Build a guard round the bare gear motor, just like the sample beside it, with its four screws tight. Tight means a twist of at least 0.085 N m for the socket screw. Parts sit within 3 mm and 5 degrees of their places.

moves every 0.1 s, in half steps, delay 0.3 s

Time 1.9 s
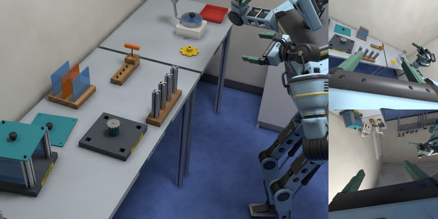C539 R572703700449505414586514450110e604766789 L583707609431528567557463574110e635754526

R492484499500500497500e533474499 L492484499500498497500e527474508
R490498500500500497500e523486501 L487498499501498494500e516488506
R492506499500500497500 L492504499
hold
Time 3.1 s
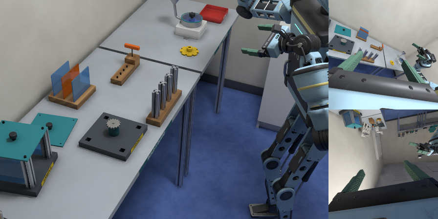C539 R570699699451506413587510451110e612758789 L581703608431529566555461574110e641746528

R524486488485486489500e506500505
R528480488481482487500e509498506
R530480486476480483500e509500506
R534474489473480480500e510500507
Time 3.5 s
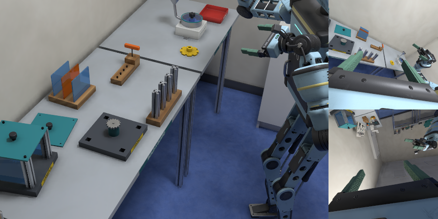C539 R574696697457501410590501457110e613758791 L581702608431529566555461574110e641746528

R536470492470478475500e511500509
R537462496466476473500e512498511
R533458501463474468500e514500510
R529452509459474463500e514498510
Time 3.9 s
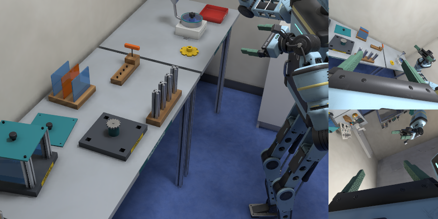C539 R581691695471489405594480473110e615757792 L581702608431529566555461574110e642746528

R522448517455474461500e515498511
R512448524453474455500e515500511
R500444532451476451500e517496510
R489446540448478446500e518496512
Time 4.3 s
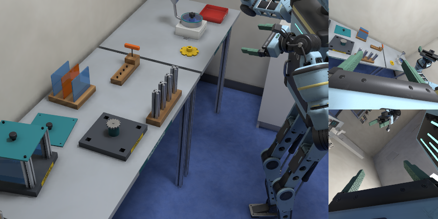C539 R587682697483467407587450502110e618757795 L581703608431529566555461574110e641746528

R472456547447480442500e518498512
R455464554446480438500
R441472559447484435500
R426492562447488432500e521492512
